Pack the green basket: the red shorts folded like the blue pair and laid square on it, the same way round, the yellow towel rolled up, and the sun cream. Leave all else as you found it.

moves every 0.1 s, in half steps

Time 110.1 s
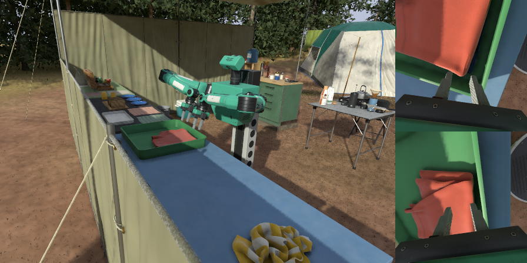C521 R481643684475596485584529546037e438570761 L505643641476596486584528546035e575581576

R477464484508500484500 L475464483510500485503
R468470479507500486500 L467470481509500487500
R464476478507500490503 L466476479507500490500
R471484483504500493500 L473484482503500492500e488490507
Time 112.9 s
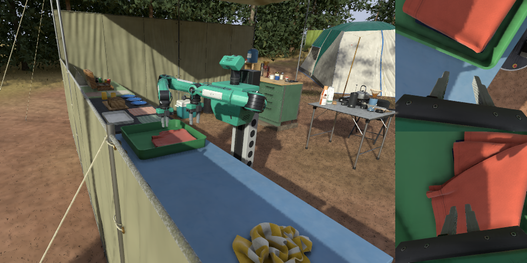C521 R449645645500600501585500552017e439579738 L503626616499600499570501571048e585577573

R451546436e511536440 L518484462501478498500
R457554442e513540441 L518486466500478500496
R466562458e511542452 L517486463500476500500
R473566475e507542468 L518486462500474500500
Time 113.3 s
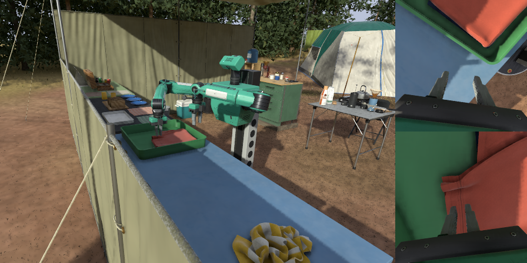C521 R440657634500600501585500552017e441587726 L506623607500600500556500583050e592577572

R480552494497500501500e501530488 L516488470500478500500
R487532508e497522498 L511490481498484499500
R493514510 L506492492
hold
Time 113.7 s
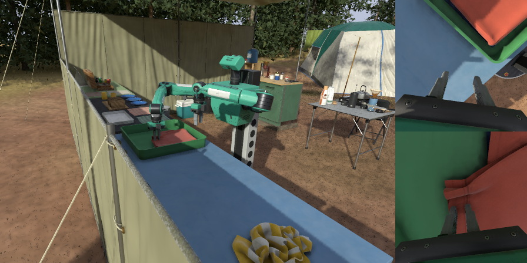C521 R437664634500600500585500552017e440591726 L508621603500600500548500588050e595576571

R501498503
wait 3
L499498502
R499496504 L498498503
hold
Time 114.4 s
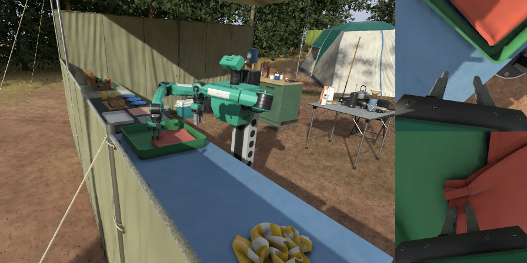C521 R437664634500600500585500552017e440591726 L508621603500600500548500588050e595576571

hold
hold
R496500509
R491502518
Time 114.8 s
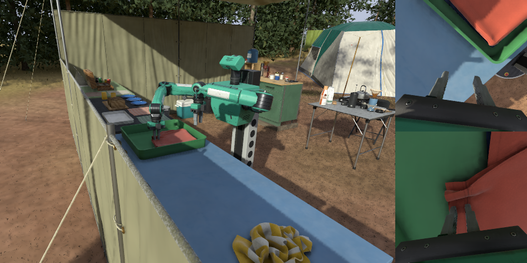C521 R436664636500600500585500552017e440591727 L508621603500600500548500588050e595576571

R484502528
R482502534
R481504535
R481504535500500500497
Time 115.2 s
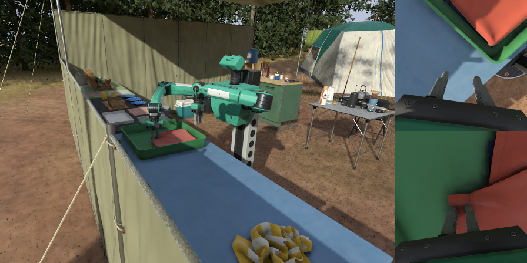C521 R432665643500600500585500552015e438591733 L508621603500600500548500588050e595576571

R480504537500500500509
R478502536
R478498536
R479492534
